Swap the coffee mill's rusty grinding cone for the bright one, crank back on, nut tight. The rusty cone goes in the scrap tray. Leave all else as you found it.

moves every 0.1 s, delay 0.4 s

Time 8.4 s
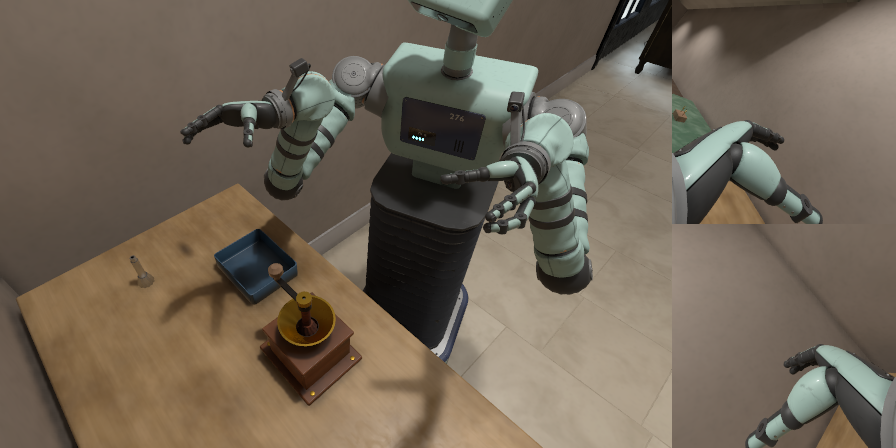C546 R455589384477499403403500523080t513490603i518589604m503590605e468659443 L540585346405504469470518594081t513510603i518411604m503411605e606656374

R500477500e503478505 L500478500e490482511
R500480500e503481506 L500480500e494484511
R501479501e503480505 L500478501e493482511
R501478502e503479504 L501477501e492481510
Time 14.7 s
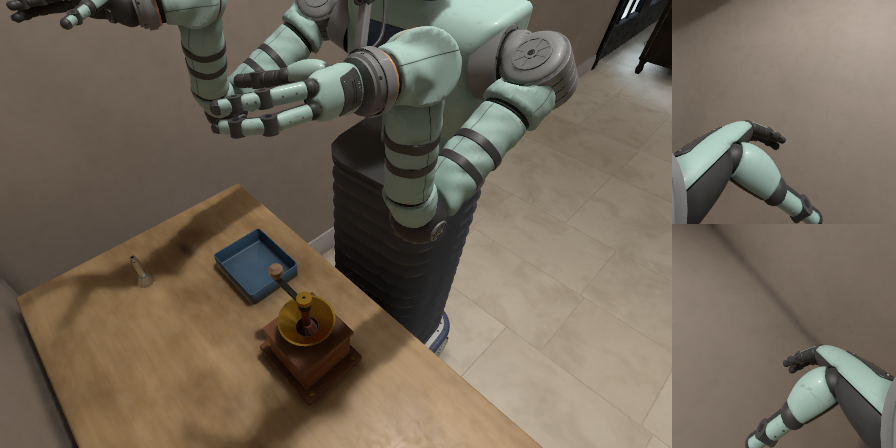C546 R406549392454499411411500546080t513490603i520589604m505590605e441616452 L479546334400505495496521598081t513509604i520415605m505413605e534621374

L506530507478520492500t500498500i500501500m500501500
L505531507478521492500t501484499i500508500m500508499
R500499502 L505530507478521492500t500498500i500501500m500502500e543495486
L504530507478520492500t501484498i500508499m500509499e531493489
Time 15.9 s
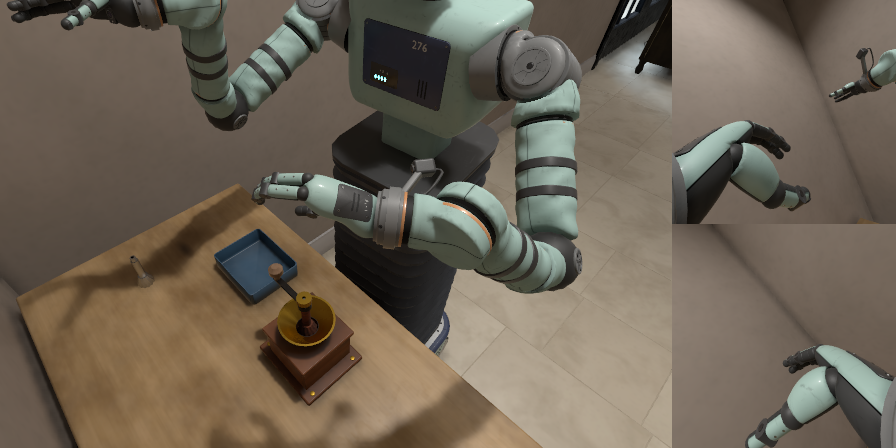C546 R406549392454499411411500546080t513490603i520589604m505590605e441616452 L485586343429556542568570521048t512491604i520430606m505430605e581626355

L503530510478519491500
L504530510478519492500
L504530511478519492500
L503529511478519491500
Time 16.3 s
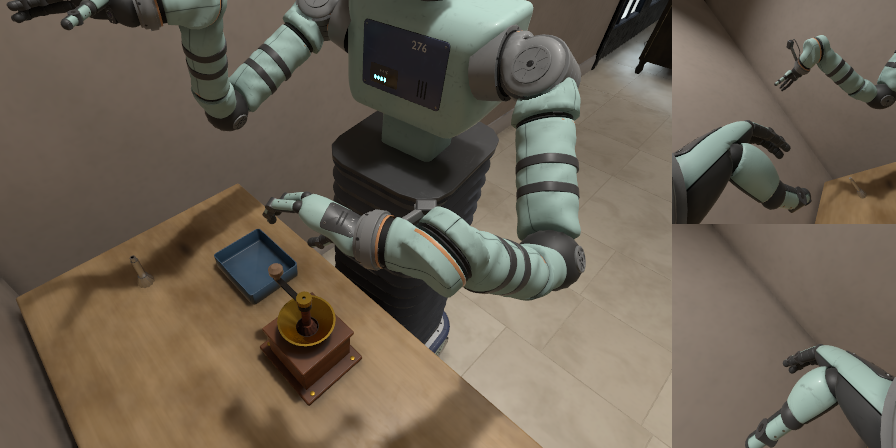C546 R406549392454499411411500546080t513490603i520589604m505590605e441616452 L487601346449577538575561476050t512492604i520430606m505429605e579622352

L503530511478519491500
L503530511479519492500e488497500
L503527510481517493500e488500502
L503522509483514494500
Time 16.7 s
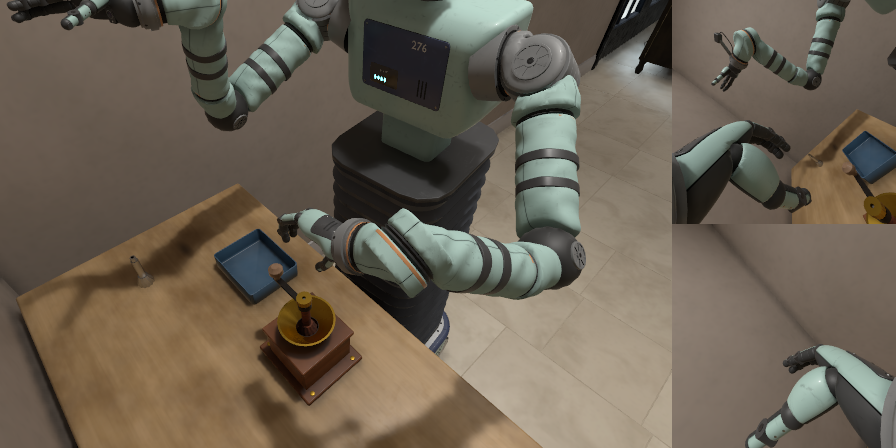C546 R406549392454499411411500546080t513490603i520589604m505590605e441616452 L489616350469593521569538438050t512492604i520430606m505429605e576618349

L503515507488510496500
L502509504493507497500
L502504502
L501500501
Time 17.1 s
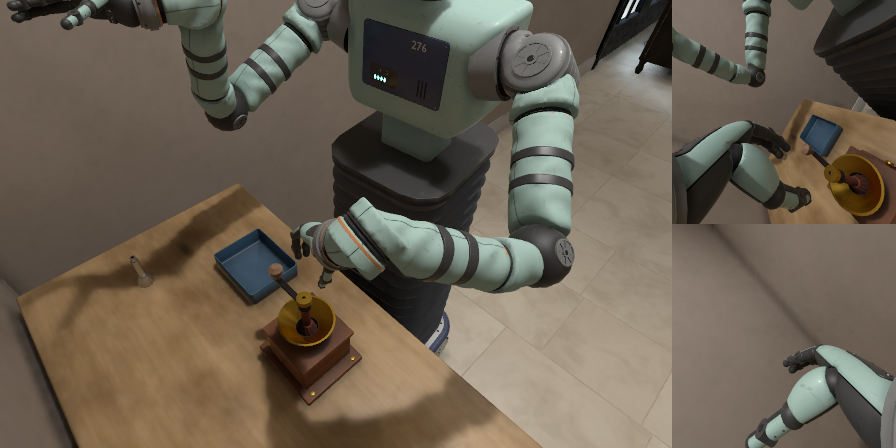C546 R406549392454499411411500546080t513490603i520589604m505590605e441616452 L491629353482598498551508414050t512492604i520430606m505429605e572616349

hold
L500498502499500500500
hold
L501498501
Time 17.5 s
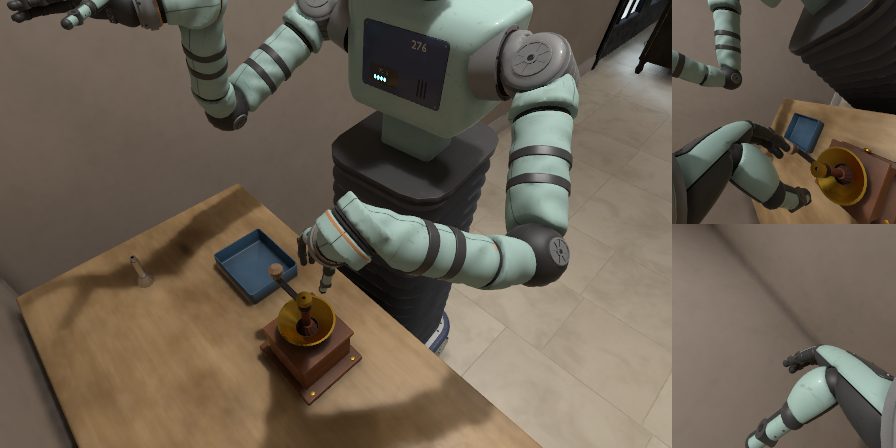C546 R406549392454499411411500546080t513490603i520589604m505590605e441616452 L491634354485598490543498410050t512492604i520430606m505429605e571616349

hold
R500498502499501501500
R497496505498503503500
R494494510497505507500
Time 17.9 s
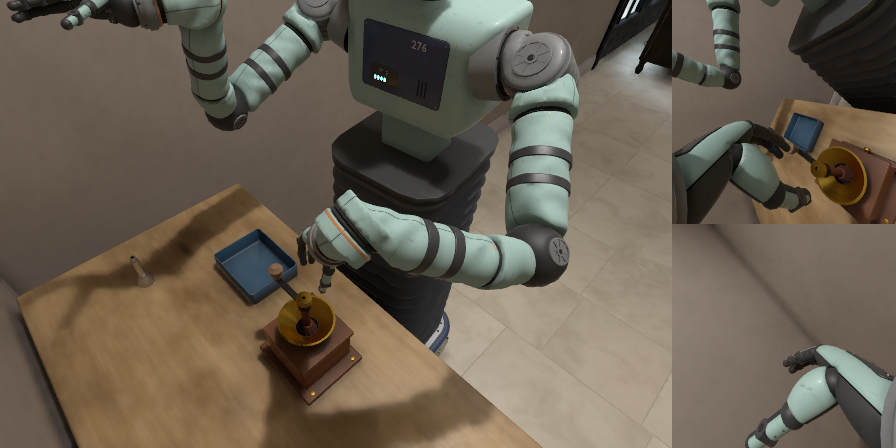C546 R406549392454499411411500546080t513490603i520589604m505590605e441616452 L491633354485598490543497410050t512492604i520430606m505429605e571616349

R492492515495507511500
R492490518493509515500e501513512
R495488520492509520500e502517515
R501487520492508524500e502518519
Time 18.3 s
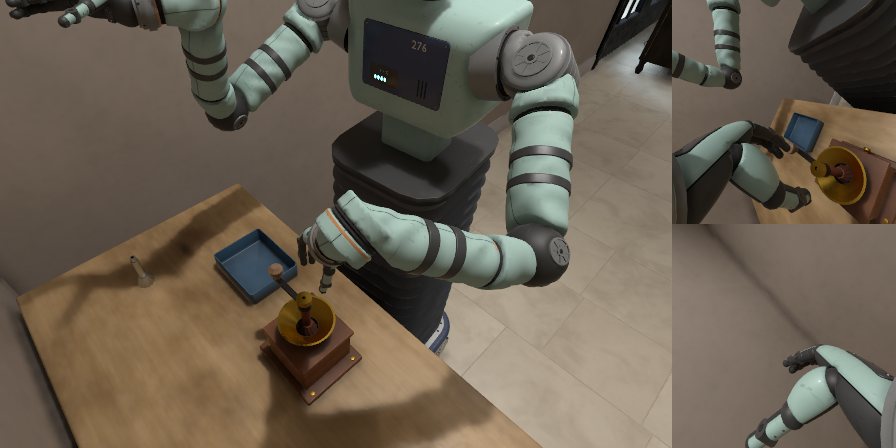C546 R405548393451496413413498549080t513490603i520589604m505590605e441617452 L491633354485598490543497410050t512492604i520430606m505429605e571616349

R509488518493506528500e502519523
R518490514495503532500e503520526
R528496506500498534500e504521529
R536505497506493535500e505520531
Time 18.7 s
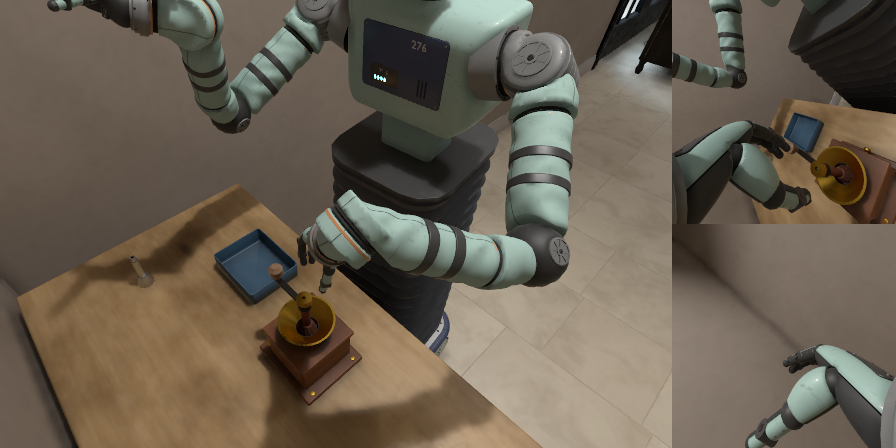C546 R402543401445474421422482560080t513490603i520589604m505590605e440622458 L491633354485598490543497410050t512492604i520430606m505429605e571616349

R543519488512488534500e506520534
R548534480518484532500e507518535
R548550475525482528500e508516536
R544567473532481523500e509514536
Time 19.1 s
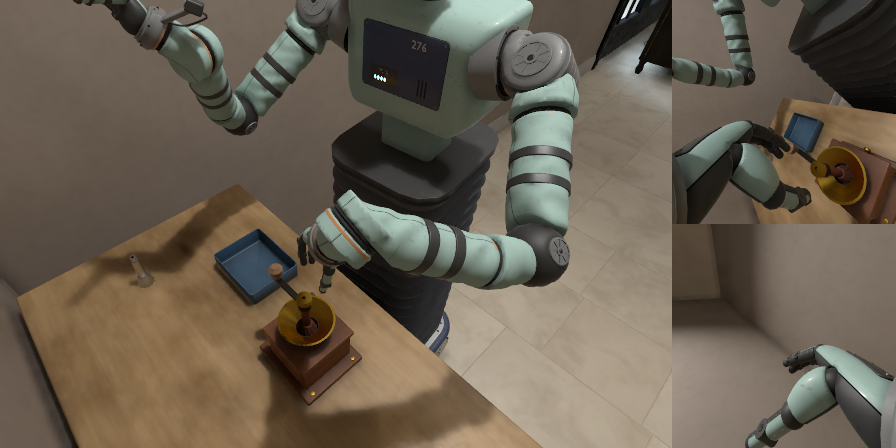C546 R412540405463449422439450562080t513490603i520589604m505590605e442630469 L491633354485598490543497410050t512492604i520430606m505429605e571616349

R539581476538481518500e510512536
R532591484542484512500
R525596494543487507500
R517596503543491503500e507503533
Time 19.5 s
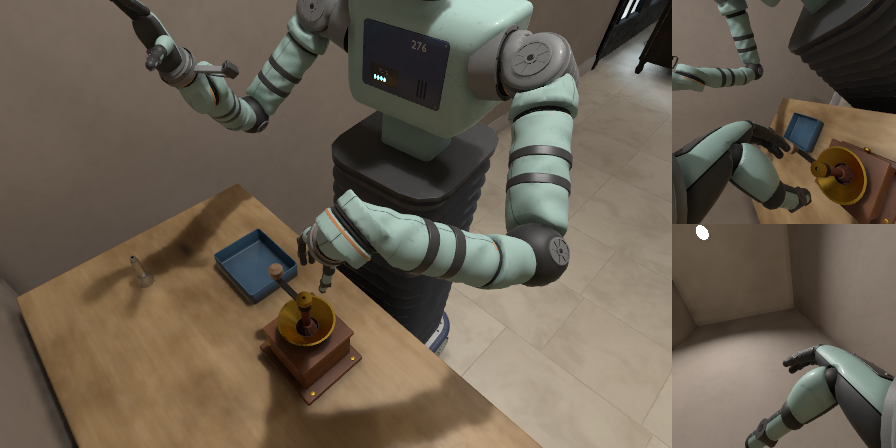C546 R433559395503469405459413527080t513490603i520589604m505590605e445639483 L491633354485598490543497410050t512492604i520430606m505429605e571616349

R511592513542495502500e509503528
R505583520539499500500e508502525
R501571524534501499500e506500521
R500557525528503500500e506499517
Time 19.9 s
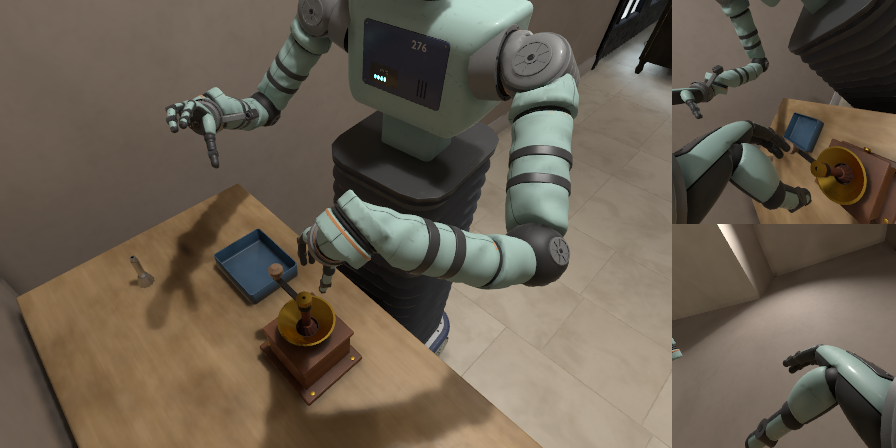C546 R446602389525530408474411463080t513490603i520589604m505590605e451644499 L491633354485598490543497410050t512492604i520430606m505429605e571616349

R499544523522503500500e504499513
R499530518517503500500e502499508
R500517511510502500500e501499504
R500505505504500500500e500499501
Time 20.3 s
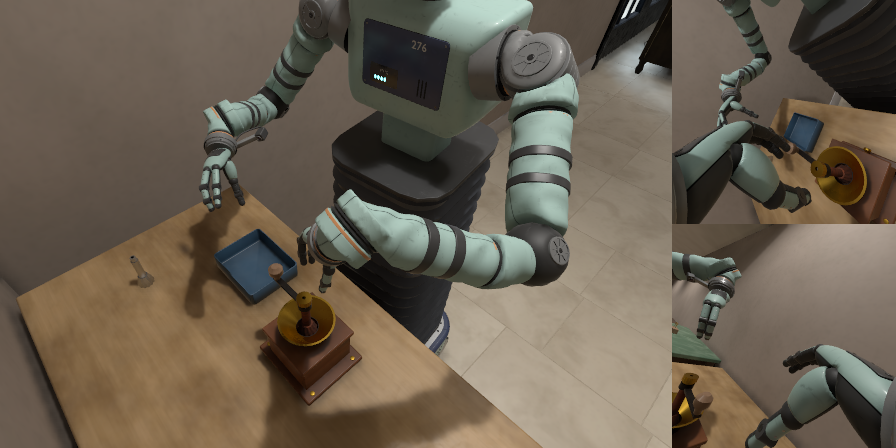C546 R448638399527573437473443422080t513490603i520589604m505590605e455645510 L491633354485598490543497410050t512492604i520430606m505429605e571616349

Re499500499
R501498500
hold
hold
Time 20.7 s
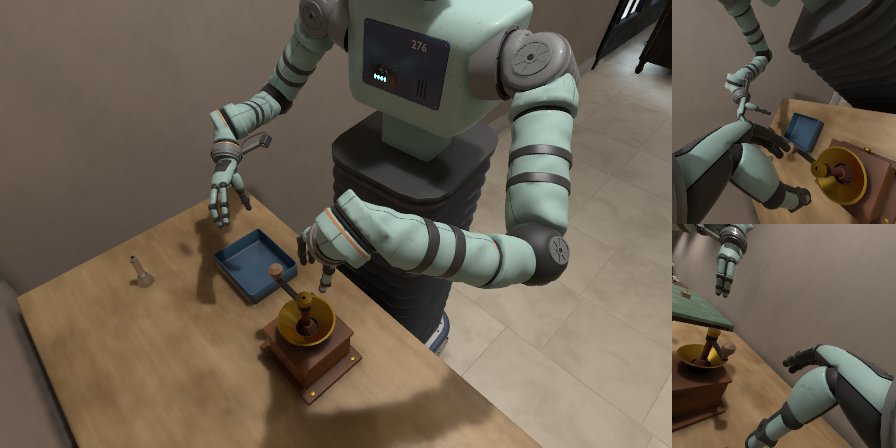C546 R447651406525584453470460413080t513490603i520589604m505590605e457645515 L491633354485598490543497410050t512492604i520430606m505429605e571616349

hold
hold
R502497501
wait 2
Rt500501500i500496501m500498500 L499503502501503499500t500498500i500501500m500502500
Rt500507501i500490501m500493500 L498508503501507498500t500494500i500504500m500505500
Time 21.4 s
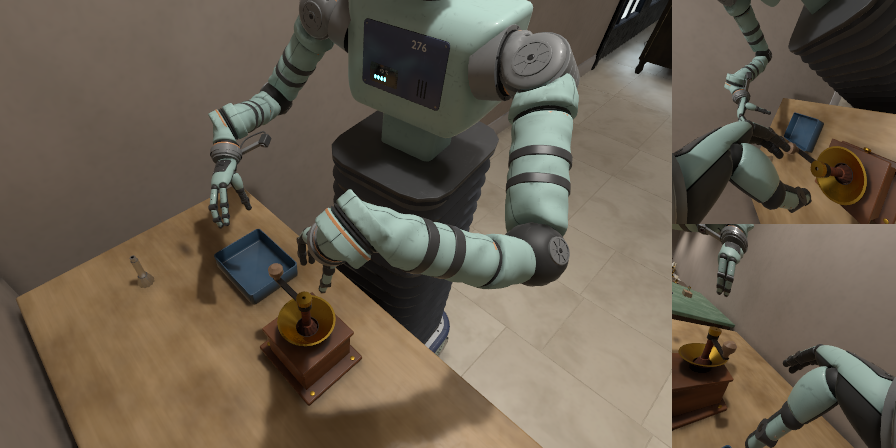C546 R447651406525585453470461413080t513490603i520589604m505590605e457645515 L491633354485598490543497410050t512492604i520430606m505429605e571616349

Rt500511501i500486501m500488500 L495514504501512496500
Rt500515501i500488500m500488500 L493520505502517494500i500504500m500505500
Rt500513500i500489500m500488500 L492523506503520494500i500501500m500502500
Rt500510500i500496500m500489500 L492524506502520494500t501487498i500507499m500507498
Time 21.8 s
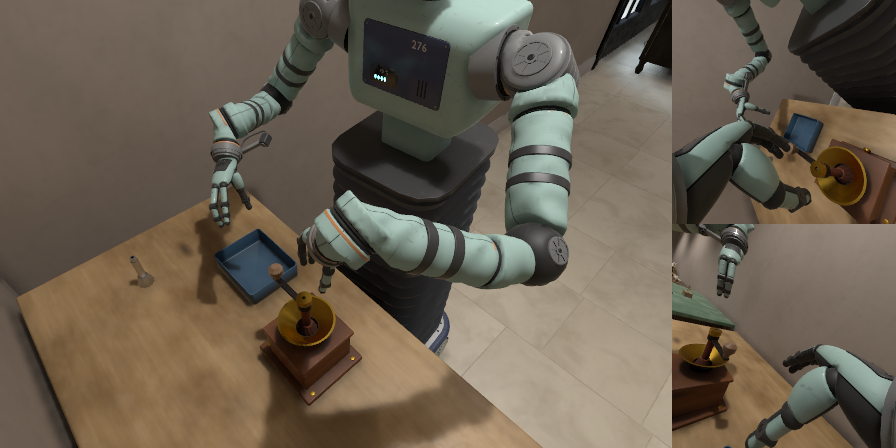C546 R447650406525585453470461413080t513490603i520588605m505589605e457645515 L491634354486599491541497409049t512492604i520430606m505430605e570616349

Ri500496500m500495500 L493523506501519494500t500497500i500502500m500502500
Rt500502500i501500500m500499500 L494521505501516495500t501485497i500509499m500508498
Rt500510499i500495499m500497499 L497517504501511497500t500505501i500499500m500498501
Rt500501500i500499500m500498500 L499513503500506498500
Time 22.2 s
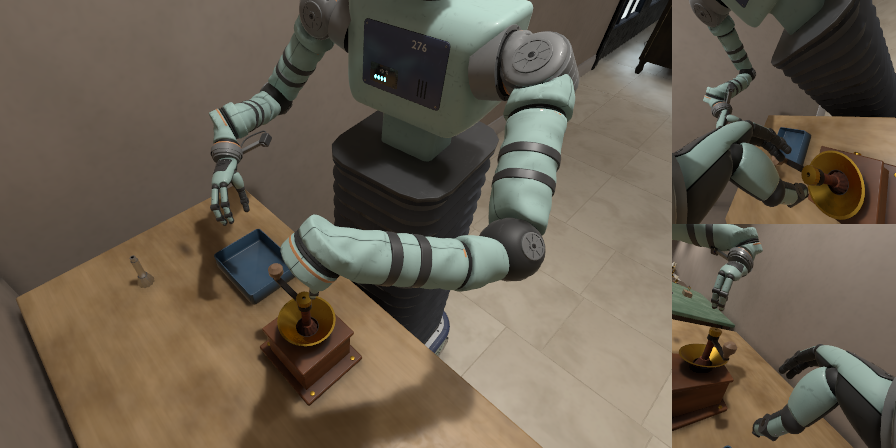C546 R447650406525585453470461413058t513504605i520573605m505576605e457645515 L488643356492600497518498402039t512486604i520434606m505435605e561615351

Rt500511499i499494500m500493499 L501510501
Rt500496500i500501500m500500501 L501508500
Rm500501500 L501506500t500502500
L501503500t500496500i500502500m500503500
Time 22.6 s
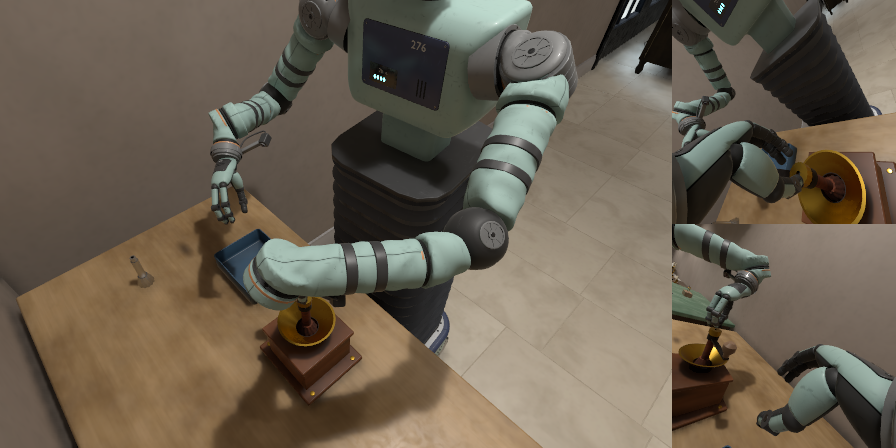C546 R447650406525585453470461413047t513510604i520570605m505571605e457645515 L485653358499600500494500400023t513476603i520440605m505441604e550614355

Rm500501500 Lt500494500i500505500m500505500
L501499501m500505500
Lt500495500i500504500m500505500
Lt500500499i500504500m500505500
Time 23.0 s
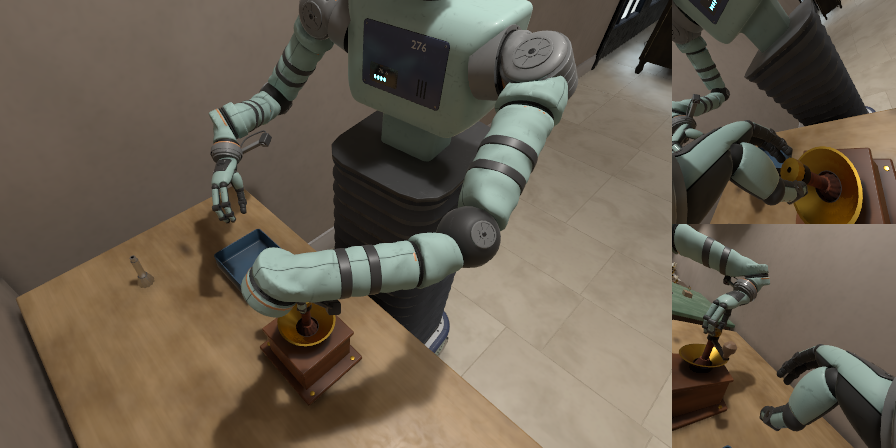C546 R447650406525585453470461413042t513513604i520567605m505568605e457645515 L485657359500600500492500400035t513484605i520437605m505437605e549615357

Li500504500m500505500
Li500504500m500503500
Li500505500m500500499
L501499500500498500500t500494499i500502499m500504498
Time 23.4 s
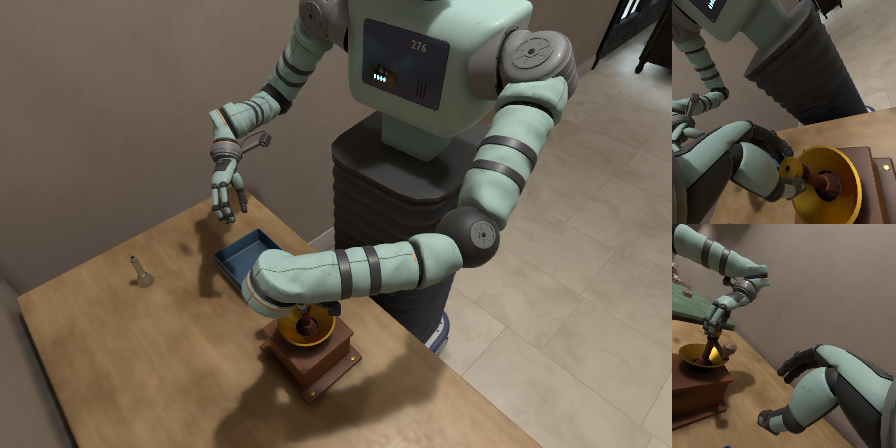C546 R447650406525585453470461413046t513510604i520569605m505569605e457645515 L485658358500600500492500400026t513480605i520441605m505442605e549615357

L501499500500487500500t502481495i499507497m500510496e509509501
L502498500500475500500t502475492i498510496m499513495
L502498500500470501500m499511496
L502498500500470501500t505475492i498510497m499512495
L501498501501469500500t508473490i498512496m500515494
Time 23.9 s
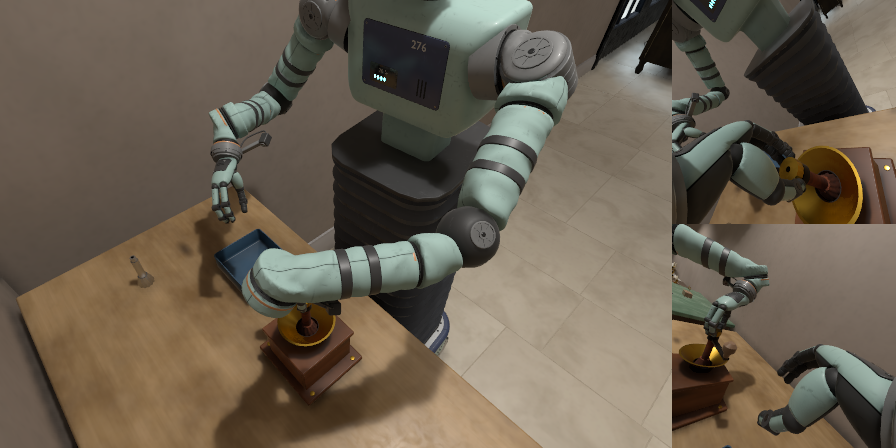C546 R447650406525585453470461413046t513510604i520569605m505569605e457645515 L485658359500600500493500400024t513481604i520445606m505445605e549616357

L500498501501469500500t509470488i498513496m499518492
L499499500500469500500t509469487m499519491e521516506
L499499499500469500500t510469487
L499499499500469500500t512469486
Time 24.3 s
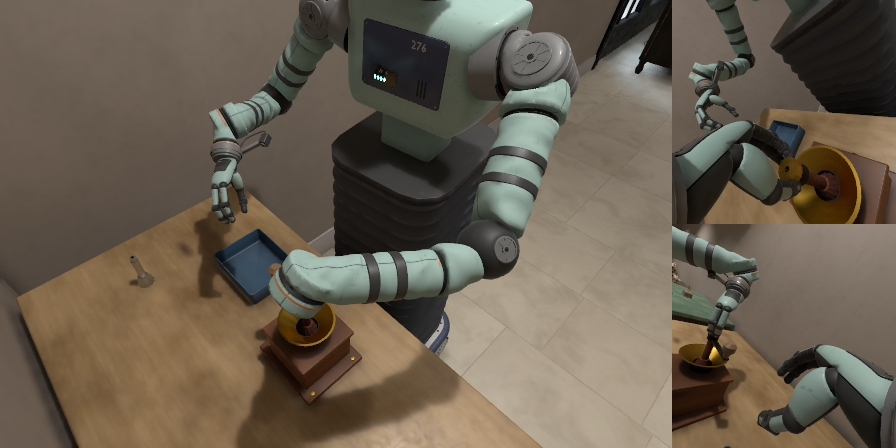C546 R447650406525585453470461413046t513510604i520569605m505569605e457645515 L485658359500600500534500406020t508478603i520447604m505444605e559622357

L500498500500471500500
L501498499500482501500
Lt514469486i497512495m496520490
L501499500
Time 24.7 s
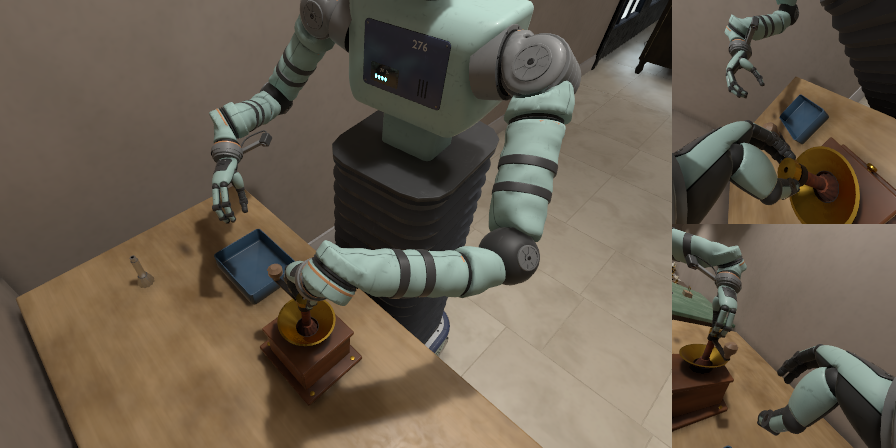C546 R447650406525585453470461413046t513510604i520569605m505569605e457645515 L485658359500600500573500431018t507477603i520448605m507444606e568629358

Lt508472489m498518492
L502499502500496500500t502481493i498511496m503509496
L502499502500478499500t499481494i499512496m504506497e508509508
L502499503500459499500t498481493m502508496
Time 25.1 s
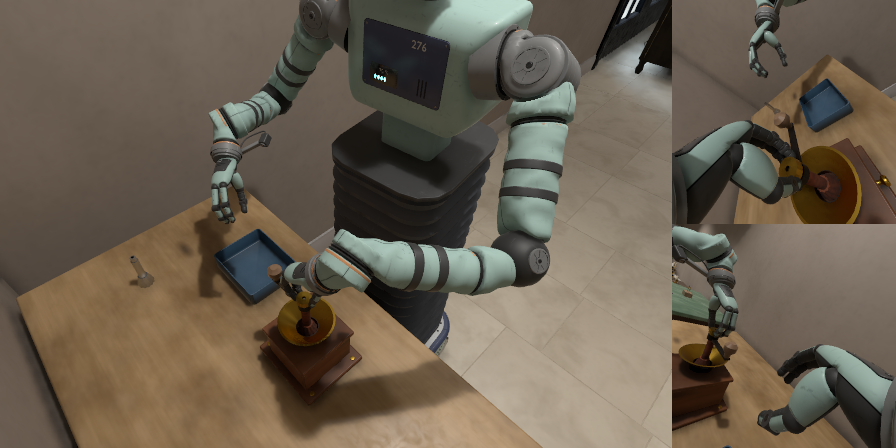C546 R447650406525585453470461413046t513510604i520569605m505569605e457645515 L485658359499600501589501454019t512477604i520446605m506445606e573632360

L502499503499451500500t498480493i499513496m501510496e508519518
L502499503500449500500
L501499502500448500500t500482494i498511497e488521527
L501499501500448500500
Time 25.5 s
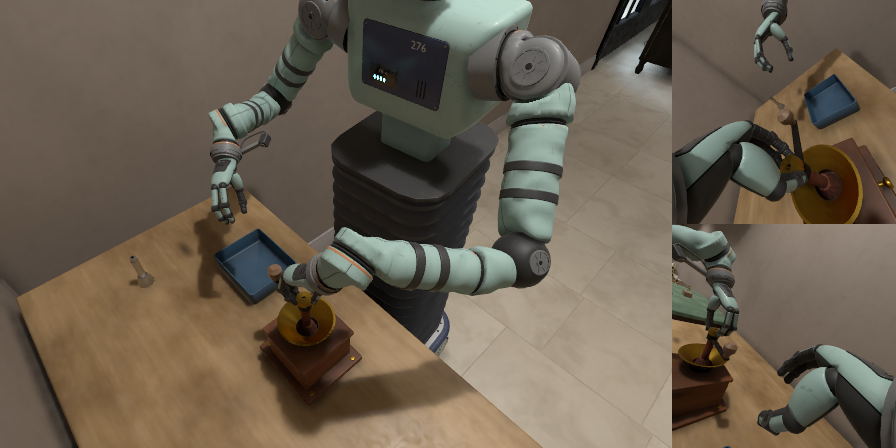C546 R447650405525585453470461413046t513510604i520569605m505569605e457645515 L485658358500600501594500467018t519477604i519445605m504447605e575633361

L501499502500448500500t501483494m500511495
L501500502500448499500e467509529
L501499502500448499500t500483495e465501521
L501499501499452499500t500488497i498508498m500508497
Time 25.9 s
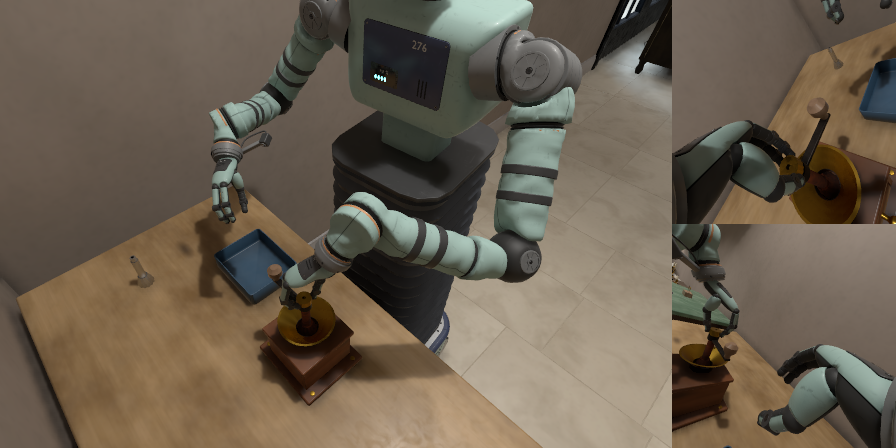C546 R447650406525585453470461413046t513510604i520569605m505569605e457645515 L485658358500600501591500541019t515477604i521445605m504446605e575641370

L501499501499469499500t500496499i499503499m500503499e472502529
L502499502499492499500t500499499i500499500m500499500
L502499501499520500500t501500500i500498500m500498500
L502499500500543500500t501501500i500498500m500498500
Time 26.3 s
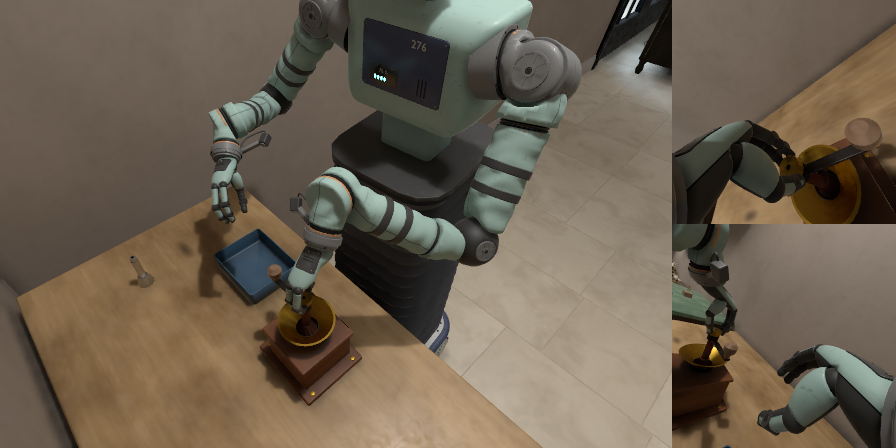C546 R447650406525585453470461413046t513510604i520569605m505569605e457645515 L485658358499600501535499594019t515477604i521445605m504446605e561646383

L502499500501553500500t500502500i500497500m500498500e546477439
L502499500501556500500t500504500i500496500m500497500
L501499501501556500500
L500498501501555500500t499502500
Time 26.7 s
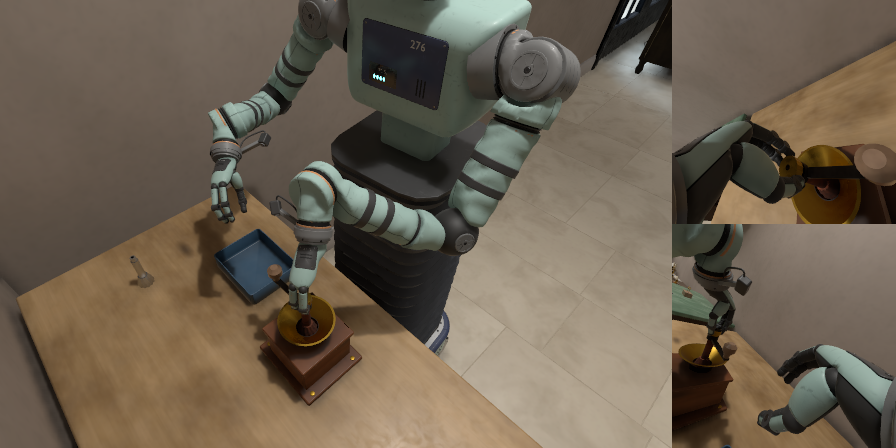C546 R447650406525585453470461413046t513510604i520569605m505569605e457645515 L485658359500600500522500598022t514478604i521444605m504444605e558646386

L501498500501555500500m501499500
L501498500501555501500e504479482
L500497500501555501500t499500501
L500497500501555501500e479484490
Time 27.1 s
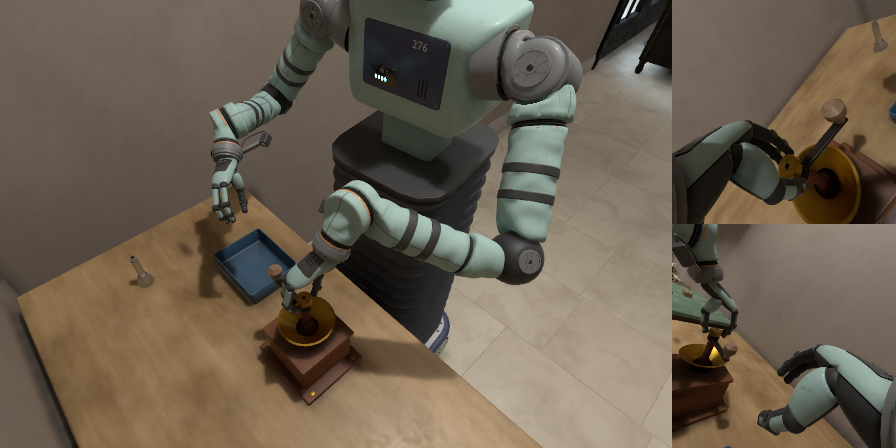C546 R447650406525585453470461413046t513510604i520569605m505569605e457645515 L485658359501600500587500550029t515482604i521440605m504441605e576635363

L500498500501555501500
L500498501501555501500t499498500i499502500m501501500
L500497501500555500500t500494499i499504499m501503499
L500498501500555500500t499497500i500503500m500503500
